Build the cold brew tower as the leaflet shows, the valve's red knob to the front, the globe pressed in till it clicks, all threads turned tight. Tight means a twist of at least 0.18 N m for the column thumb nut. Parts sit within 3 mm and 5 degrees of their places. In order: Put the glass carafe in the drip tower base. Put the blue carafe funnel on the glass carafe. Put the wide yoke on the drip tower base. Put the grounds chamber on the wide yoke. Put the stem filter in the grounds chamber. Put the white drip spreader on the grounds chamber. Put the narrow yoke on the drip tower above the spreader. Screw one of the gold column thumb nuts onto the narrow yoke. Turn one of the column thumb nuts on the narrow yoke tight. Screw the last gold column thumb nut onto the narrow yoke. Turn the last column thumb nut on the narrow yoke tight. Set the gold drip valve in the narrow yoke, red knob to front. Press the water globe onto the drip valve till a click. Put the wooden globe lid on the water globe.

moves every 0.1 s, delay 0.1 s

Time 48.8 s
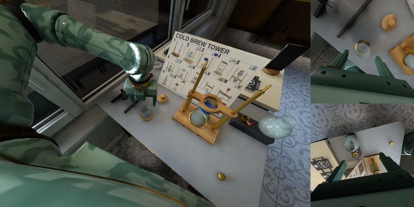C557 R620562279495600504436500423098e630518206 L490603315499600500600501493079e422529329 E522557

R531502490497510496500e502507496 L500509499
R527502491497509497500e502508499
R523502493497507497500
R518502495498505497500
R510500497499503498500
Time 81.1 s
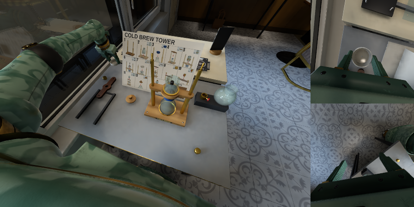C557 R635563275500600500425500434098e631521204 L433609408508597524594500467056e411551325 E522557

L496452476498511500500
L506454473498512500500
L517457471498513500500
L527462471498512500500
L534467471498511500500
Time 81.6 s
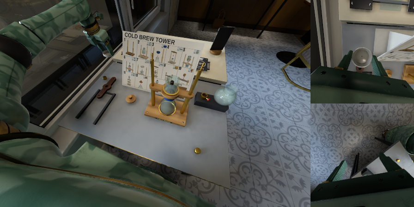C557 R635563275500600500425500434098e631521204 L438586394512597520585500448056e399543319 E522557

L539471472498511500500
L543474473499511500500
L545477474499510500500
L546479474499509500500
L547481475499509500500
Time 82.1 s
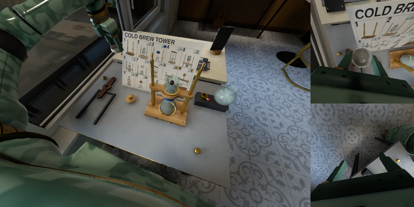C557 R635563275500600500425500434098e631521204 L460573380514598516574500433056e402538322 E522557

L548482475500509500500
L548483475500509499500
L547483474500509499500
L546484472499509499500
L546485471500510500500
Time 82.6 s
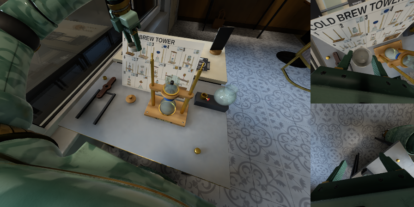C557 R635563275500600500425500434098e631521204 L485564366517598513562500422056e414533327 E522557

L545487470500511500500
L543488467500511499500
L541490464500512498500
L538493462500513498500
L531498461500513498500
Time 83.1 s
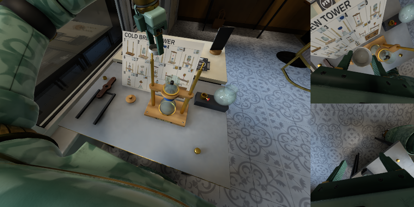C557 R635563275500600500425500434098e631521204 L507559348521597510544500410056e428528331 E522557

L524502461501512498500
L517506464501512498500
L513508468500511499500
L511511473499509499500
L509513478500507499500
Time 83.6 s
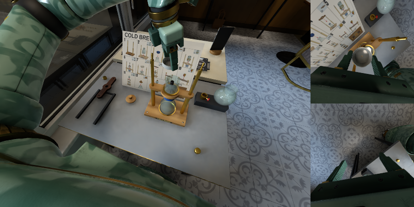C557 R635563275500600500425500434098e631521204 L517562329525597506525500403056e434529332 E522557

L506514485500505499500
L503514491
L501509496500501500500
L500503498500501500500
hold
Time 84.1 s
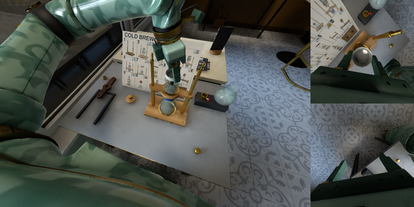C557 R635563275500600500425500434098e631521204 L519568325526596505520500402056e435533333 E522557

hold
hold
L500501500
L500503499
L500505499
L500505499
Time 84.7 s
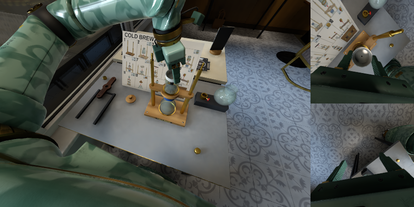C557 R635563275500600500425500434098e631521204 L519569325526596505520499402056e435534333 E522557

L499505499
L499504500
L500504500
L500505500
L500505499
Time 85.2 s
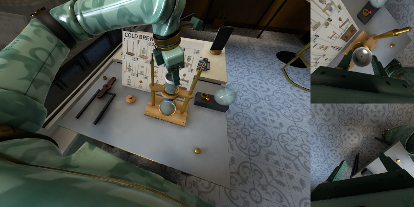C557 R635563275500600500425500434098e631521204 L519572325526596505520499402056e435536333 E522557

L499504499
L500499499
hold
hold
hold
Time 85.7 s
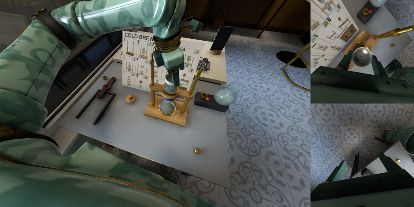C557 R635563275500600500425500434098e631521204 L519573325526596505520499402056e435536333 E522557

hold
hold
L499500500500500500516
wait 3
L500489499
L499479500
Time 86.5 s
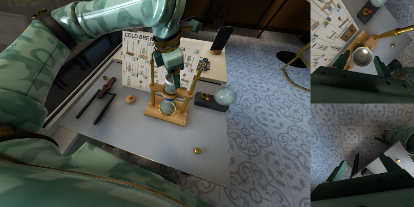C557 R635563275500600500425500434098e631521204 L519572325526597504520499402072e435535333 E522557

L497476504500498500500
L494479510500496500500
L489483520500493500500
L484487530500491500500
L479490537500489501500
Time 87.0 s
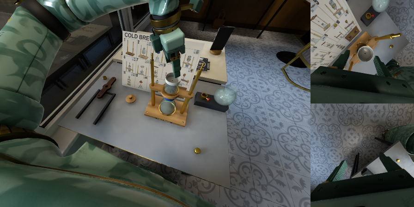C557 R635563275500600500425500434098e631521204 L516562331525596507527499404072e431528332 E522557

L476493540500487501500
L473497542500486501500
L469501541500486501503
L464508536500486502500
L460515531500487502500
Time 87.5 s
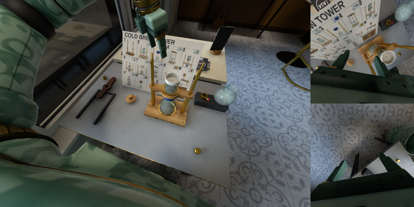C557 R635563275500600500425500434098e631521204 L502560353522597511550499413075e421529329 E522557

L459520525499489501500
L458524520499490501500
L457527515499491502500
L458529511499492502500
L458530509499492502500
